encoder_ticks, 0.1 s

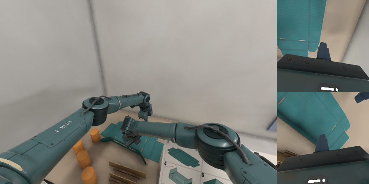R joints 81 -18 -110 59 -113 71 37, 497 146 923, 39 -5 -92, 68 -65 33, 0. L joints 83 9 -104 36 98 -66 -75, 653 122 941, 14 -9 -99, 96 -21 16, 0. Torso joints 489. Base. Head 16 27. Camera 117 25 1446, 86 25 -45, 28 -96 0
2969,1846,798,2715,759,2851,2471,0,2987,2149,870,2462,3166,1301,1190,0,489,0,0,2048,2233,2356

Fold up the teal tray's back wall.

2951,1838,789,2693,729,2848,2577,0,2998,2121,857,2437,3138,1309,1228,0,489,0,0,2048,2233,2356
